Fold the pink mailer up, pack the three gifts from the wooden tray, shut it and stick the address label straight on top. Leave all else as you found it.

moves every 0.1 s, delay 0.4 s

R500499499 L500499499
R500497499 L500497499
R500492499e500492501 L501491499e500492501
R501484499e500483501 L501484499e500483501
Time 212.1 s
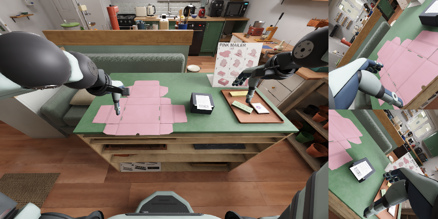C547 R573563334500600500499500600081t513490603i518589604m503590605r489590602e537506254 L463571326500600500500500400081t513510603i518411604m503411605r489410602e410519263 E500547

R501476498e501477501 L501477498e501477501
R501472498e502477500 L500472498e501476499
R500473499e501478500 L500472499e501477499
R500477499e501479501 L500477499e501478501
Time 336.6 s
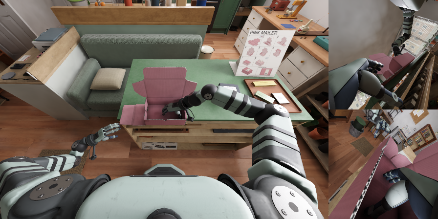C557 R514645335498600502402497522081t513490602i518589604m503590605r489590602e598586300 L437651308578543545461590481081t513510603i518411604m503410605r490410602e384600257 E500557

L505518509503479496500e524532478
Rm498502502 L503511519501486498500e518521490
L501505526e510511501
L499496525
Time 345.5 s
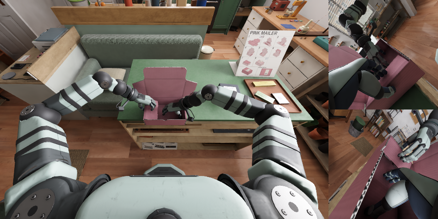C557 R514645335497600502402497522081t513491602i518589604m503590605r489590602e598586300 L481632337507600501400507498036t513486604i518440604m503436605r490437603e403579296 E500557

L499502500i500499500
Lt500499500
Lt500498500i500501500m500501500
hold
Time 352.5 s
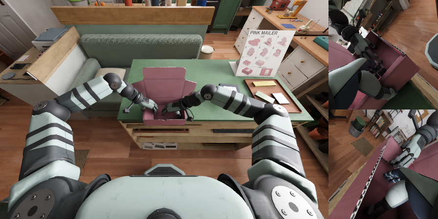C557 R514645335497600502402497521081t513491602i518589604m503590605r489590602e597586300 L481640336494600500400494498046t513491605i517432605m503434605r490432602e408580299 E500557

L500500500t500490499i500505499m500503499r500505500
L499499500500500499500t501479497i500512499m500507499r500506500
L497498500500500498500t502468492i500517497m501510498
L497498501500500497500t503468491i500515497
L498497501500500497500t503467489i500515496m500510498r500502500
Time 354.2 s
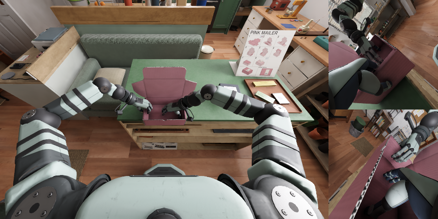C557 R514645335498600502402497521081t513491602i518589604m503589605r489590602e598586300 L477639336511599501401511498009t513471603i518450604m503450604r489449602e400584292 E500557

L501494500500500497500t504473487i499514494
L501495500500500498500
Li498515494m500509496
L501495500
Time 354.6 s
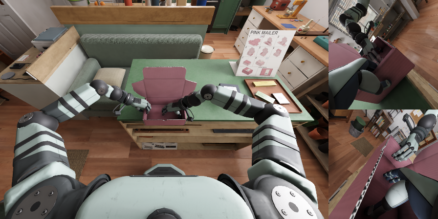C557 R514645335498600502402497521081t513491602i518589604m503590605r489590602e598586300 L476639336518598501402518498004t513469603i518453604m504452604r490451601e398585289 E500557

hold
L501495501500500499500
hold
hold
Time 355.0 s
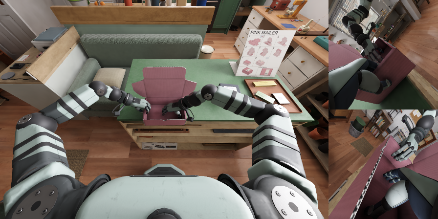C557 R514645335497600502402497521081t513491602i518589604m503590605r489590602e598586299 L476639336521598501402521498004t513469603i519453604m504453604r490451601e398585288 E500557

hold
hold
hold
Rm499494502
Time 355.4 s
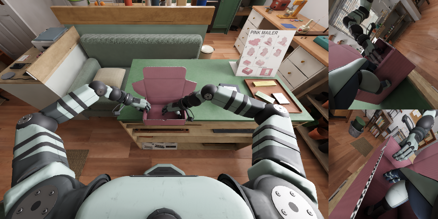C557 R514645335497600502402497522081t513492602i518589604m503590605r489590602e598586299 L476638336521598501402521498004t512470603i514454604m504453605r490451601e398585289 E500557

Lm500509495
hold
hold
hold
hold
hold
hold
Li503515493m501510494r499502499
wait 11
Lt505473487i501514493m501511493
hold
Rm500494502
hold
hold
hold
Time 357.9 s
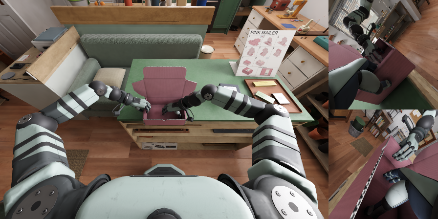C557 R514645335497600502402497522081t513491602i518589604m503590605r489590602e598586299 L476638336521598501402521498004t512470604i515454604m503453604r489451601e398585289 E500557

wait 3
Rt500502501m499494503
hold
hold
Rt500502500
hold
Lt504472487i502515493m500512493r500501500
hold
Li501512494m499512492
Rm498494502 Li496505498m497513491
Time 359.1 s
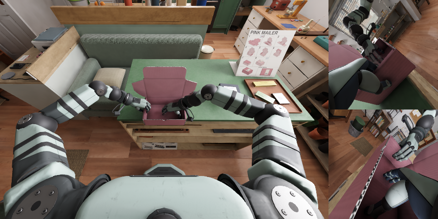C557 R514645335497600502402497522081t514492602i518589604m504590605r489590602e598586299 L476638336521598501402521498004t512470604i514454604m504454604r489452601e398585289 E500557

L500497498500500502500t500480492i497502499m497510494
L500497498500500507500t500495499i501501500m499502499
Rm498494502 L501498498500500512500t501501500i503501500m501500500r500499500
L501500497500501515500t501501500m501500500
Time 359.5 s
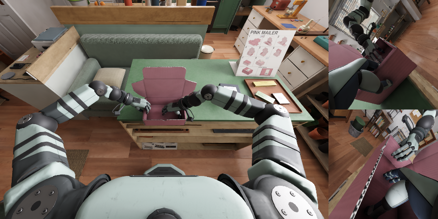C557 R514645335497600502402497522081t513492602i518589604m504590605r489590602e598586299 L476638336521598501402521498004t514471604i521455604m508454604r489452601e398585289 E500557

L500502496499500513500t501501499i502500499m501500499r500498500
L499502497499500508500m501499499
L499502499t500504500i500495500m500495500r500496500
Rm498493502 Lt499506501i498490500m499490501r500492500
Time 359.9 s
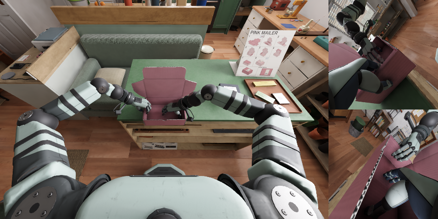C557 R514645335497600502402497522081t513492602i518589604m504590605r489590602e598586300 L476638336510599501401510498007t514472605i522453605m507453605r489451601e399583291 E500557

L499497500t499509501i496486500m497487501r501491501
L500485500t499510500i496487500m497487501r501490501
L500474500i497492500m498493500r500492501e500491502
L500469500m498497500r500495500e500489501
